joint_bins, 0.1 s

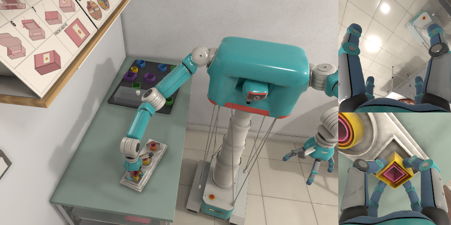R joints 40 42 -24 57 51 -89 12, 529 -452 906, 0 1 -100, 99 -12 0, 41, tips 0 -27 123, 27 0 123, 0 28 123, -28 0 123. L joints 87 54 -60 94 -81 104 -31, 474 213 1223, 0 0 -100, 0 -100 0, 126, tips 0 73 123, 73 0 123, 0 -73 123, -73 0 123. Torso joints 581. Base. Camera 1078 -105 1929, -68 -22 -69, -31 95 1

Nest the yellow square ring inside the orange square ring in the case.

129 127 128 125 128 129 127 54 128 128 128 128 128 127 128 128 128 128 128 128 128 128 128 127 128 128 128 255 128 128 128 128 128 128 128 128 128 128 128 128 128 128 128 128
